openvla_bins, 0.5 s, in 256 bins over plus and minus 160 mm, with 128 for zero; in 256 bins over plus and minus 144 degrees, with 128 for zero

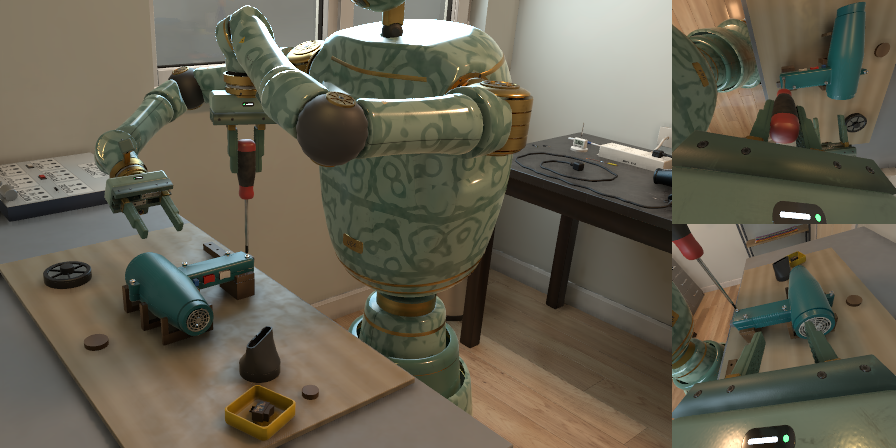R -312 5 1205, 54 68 -49, -78 19 -59, 56. L -151 -99 1133, -4 93 36, -96 6 -28, 29. Base. Camera 586, 4 -93 -37

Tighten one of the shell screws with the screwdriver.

128 128 128 128 128 128 130 127 128 127 129 104 118 3 128 128 128
